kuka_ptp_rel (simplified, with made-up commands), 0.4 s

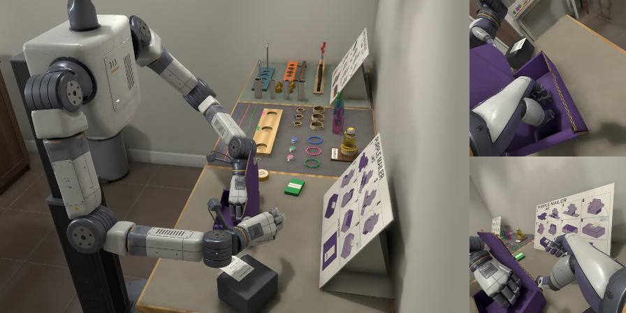R joints 8 14 -2 84 87 -61 -23, 528 -109 964, -9 86 -51, 93 26 27, 59, tips 14 11 124, 21 85 125, 4 85 125, -12 86 122, -27 85 110. L joints 30 30 -64 90 65 -50 -43, 426 35 837, 0 0 -100, -11 99 0, 10, tips 16 -35 123, 21 -59 124, 4 -61 125, -12 -63 122, -28 -66 109. Torso joints 861. Base. Camera 674 -1061 1765, -19 83 -53, 98 20 -3

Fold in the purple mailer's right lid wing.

R: PTP_REL {A1 -5.78, A2 -0.44, A3 -0.09, A4 6.22, A5 -0.97, A6 1.42, A7 0.84}
R: GRIP(44.4)
R: SET_thumb({thumb_x -0.6, thumb_y 5.4, thumb_z -0.3})
R: SET_index({index_x 0.0, index_y -5.3, index_z 0.0})
R: SET_middle({middle_x 0.0, middle_y -5.2, middle_z 0.0})
R: SET_ring({ring_x 0.0, ring_y -5.3, ring_z 0.0})
L: PTP_REL {A1 0.01, A2 0.01, A3 0.01, A4 -0.06, A5 0.09, A6 0.01, A7 -0.09}
L: GRIP(16.2)
